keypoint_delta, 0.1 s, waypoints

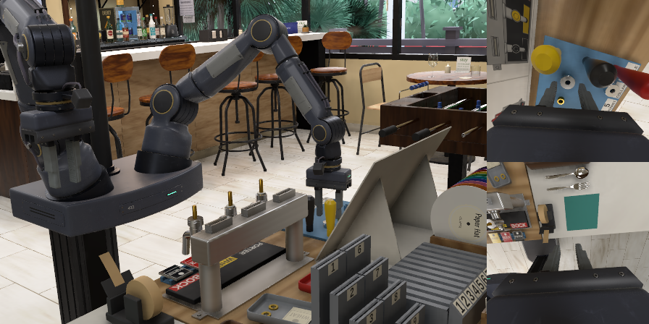R -318 268 966, 0 100 0, -64 0 -77, 30. L 205 535 1476, 0 100 0, -87 0 50, 42. Base. Camera 579, -1 25 97, 100 4 0

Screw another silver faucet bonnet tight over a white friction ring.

R499500499501500501501500501 L500506500500499500500499500 B500500500
